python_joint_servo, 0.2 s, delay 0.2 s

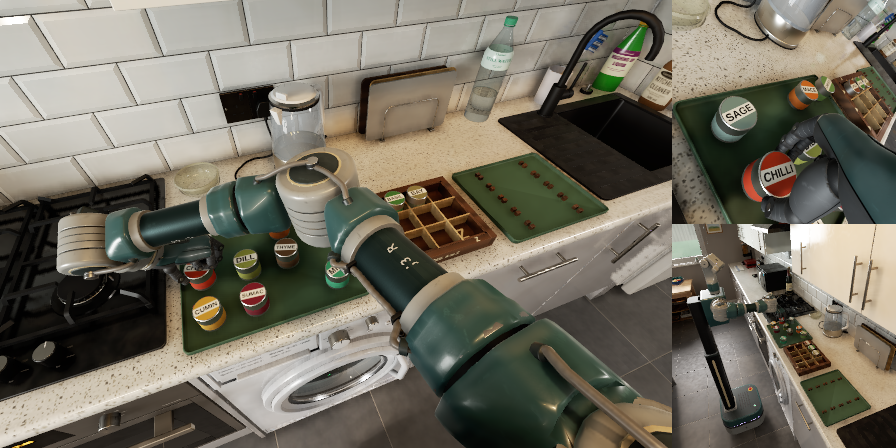R joints 82 -6 -100 71 -119 106 -43, 545 113 979, 0 0 -100, 50 -86 0, 45, tips 15 14 124, 24 74 126, 6 73 125, -10 40 60, -21 40 54. Torso joints 788. Base. Head -20 49. Camera 128 -27 1507, 62 -23 -75, -34 -94 0
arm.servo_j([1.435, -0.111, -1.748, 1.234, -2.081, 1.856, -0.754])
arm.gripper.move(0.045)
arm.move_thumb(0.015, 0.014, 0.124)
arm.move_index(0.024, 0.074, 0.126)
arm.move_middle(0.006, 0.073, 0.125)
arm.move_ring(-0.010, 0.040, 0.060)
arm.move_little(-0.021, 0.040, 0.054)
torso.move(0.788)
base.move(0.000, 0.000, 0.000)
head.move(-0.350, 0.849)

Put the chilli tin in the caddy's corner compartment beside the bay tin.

arm.servo_j([1.567, 0.007, -1.732, 1.388, -1.981, 1.896, -0.757])
arm.gripper.move(0.030)
arm.move_thumb(0.016, 0.033, 0.121)
arm.move_index(0.023, 0.066, 0.124)
arm.move_middle(0.006, 0.063, 0.122)
arm.move_ring(-0.009, 0.041, 0.057)
arm.move_little(-0.021, 0.041, 0.052)
torso.move(0.779)
